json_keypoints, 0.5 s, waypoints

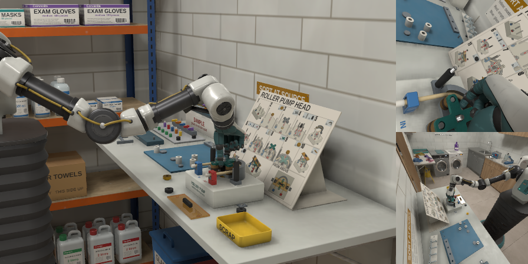R 610 -361 106, 0 0 -100, 72 70 0, 25, tips 15 19 124, 15 74 126, 6 43 74, -10 41 66, -22 39 60. Base. Camera -99 -1666 554, 42 88 -24, 90 -43 0
{"arm": {"points": [609.8, -361.2, 226.4, 593.7, -376.6, 106.4, 625.7, -345.5, 106.4], "thumb": [15.0, 19.3, 124.3], "index": [15.2, 74.4, 125.8], "middle": [6.1, 43.4, 74.0], "ring": [-9.8, 40.8, 65.6], "little": [-21.7, 39.1, 60.0]}, "base": [0.0, 0.0, 0.000]}

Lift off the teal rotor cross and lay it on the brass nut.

{"arm": {"points": [609.5, -361.4, 226.6, 595.9, -374.3, 106.6, 622.7, -348.2, 106.6], "thumb": [15.0, 24.3, 124.3], "index": [15.2, 69.2, 125.3], "middle": [5.8, 43.8, 73.8], "ring": [-9.8, 40.8, 65.1], "little": [-21.5, 39.1, 60.0]}, "base": [0.2, 0.2, 0.000]}
